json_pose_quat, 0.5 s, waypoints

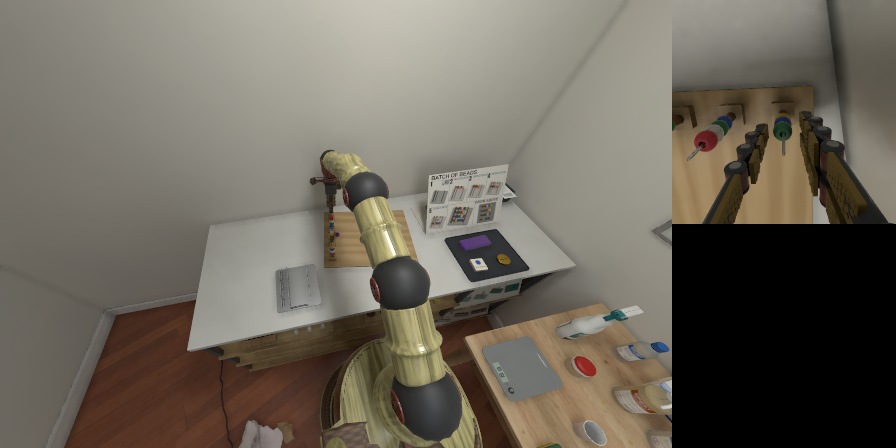R 830 51 923, 1 0 -100, 99 -15 1, 36. Base. Head -11 51. Camera 57 178 1746, 62 -12 -78, -19 -98 0
{"arm": {"position": [0.830, 0.051, 0.923], "rotation": [0.004, 0.760, 0.650, 0.003], "gripper": 0.036}, "base": [0.000, 0.000, 0.000], "head": [-0.191, 0.882]}

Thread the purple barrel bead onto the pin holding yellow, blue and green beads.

{"arm": {"position": [0.818, 0.002, 0.929], "rotation": [0.004, 0.792, 0.611, 0.004]}}
